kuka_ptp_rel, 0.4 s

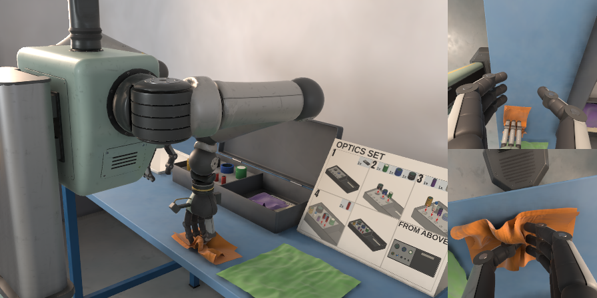R joints 90 13 -117 119 -66 -13 112, 345 -34 18, -1 1 -100, 14 99 1, 2, tips 0 -8 141, 23 11 145, 0 12 145, -23 11 145. L joints 110 50 -117 133 -73 2 -13, 386 222 136, -1 0 -100, 100 -8 -1, 52, tips 0 36 145, 23 -34 147, 0 -34 147, -23 -34 147. Torso joints 794. Base. Camera -415 -899 647, 66 69 -30, 72 -69 2

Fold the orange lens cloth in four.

R: PTP_REL {A1 0.10, A2 0.62, A3 -0.11, A4 0.60, A5 0.00, A6 -0.19, A7 -0.09}
R: GRIP(0.0)
R: SET_thumb({thumb_x 0.0, thumb_y 2.5, thumb_z -0.4})
R: SET_index({index_x 0.0, index_y -1.1, index_z -0.6})
R: SET_middle({middle_x 0.0, middle_y -1.5, middle_z -0.6})
R: SET_ring({ring_x 0.0, ring_y -2.4, ring_z -0.8})
L: GRIP(52.7)
